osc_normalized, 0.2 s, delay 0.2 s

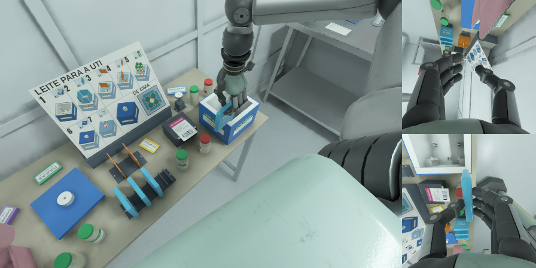R 459 -359 288, -1 -1 -100, -97 -26 1, 11, tips 0 -16 144, 23 13 146, 0 13 146, -23 13 146. L 442 460 411, 30 -64 -70, 91 42 0, 24, tips 0 21 145, 23 -20 146, 0 -20 146, -23 -20 146. Base. Camera 115 -37 786, 48 -30 -82, -53 -85 0

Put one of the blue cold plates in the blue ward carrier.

[0.087, -0.127, -0.001, 0.000, -0.001, -0.320, 1.00, 0.000, 0.000, 0.000, 0.000, 0.000, 0.000, 0.000, 0.000, 0.000, 0.000, 0.000, 0.000, 0.000, 0.000, 0.000, 0.000, 0.000, 0.000, 0.62, 0.000, 0.000, 0.000, 0.000, 0.000, 0.000, 0.000, 0.000, 0.000, 0.000, 0.000, 0.000, 0.000, 0.000, 0.000]
